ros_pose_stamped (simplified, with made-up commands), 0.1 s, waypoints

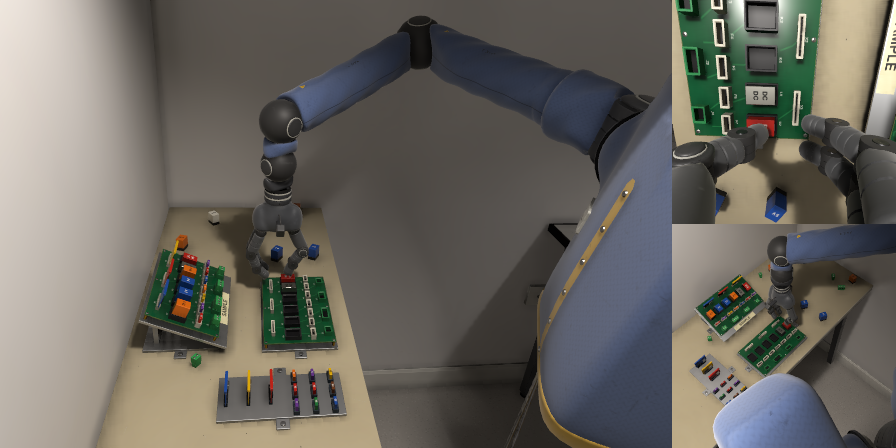R 738 -214 61, 0 0 -100, 90 43 0, 33, tips 0 -28 178, 15 28 178, -15 28 178. Base. Camera 312 745 748, 25 -84 -47, -94 -32 7
pose: {position: {x: 0.7375, y: -0.2141, z: 0.0612}, orientation: {x: -0.533, y: -0.846, z: 0.000, w: 0.001}}
gripper: {position: 0.0334}
thumb: {thumb_x: 0.0000, thumb_y: -0.0283, thumb_z: 0.1775}
index: {index_x: 0.0152, index_y: 0.0275, index_z: 0.1777}
middle: {middle_x: -0.0152, middle_y: 0.0277, middle_z: 0.1778}
base: {forward: 0.0000, left: 0.0000, turn_left: 0.000}

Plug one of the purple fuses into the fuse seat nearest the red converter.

pose: {position: {x: 0.7363, y: -0.2140, z: 0.0630}, orientation: {x: -0.533, y: -0.846, z: -0.004, w: -0.003}}
gripper: {position: 0.0341}
thumb: {thumb_x: 0.0000, thumb_y: -0.0282, thumb_z: 0.1774}
index: {index_x: 0.0152, index_y: 0.0276, index_z: 0.1777}
middle: {middle_x: -0.0152, middle_y: 0.0279, middle_z: 0.1777}
base: {forward: -0.0003, left: 0.0004, turn_left: 0.000}
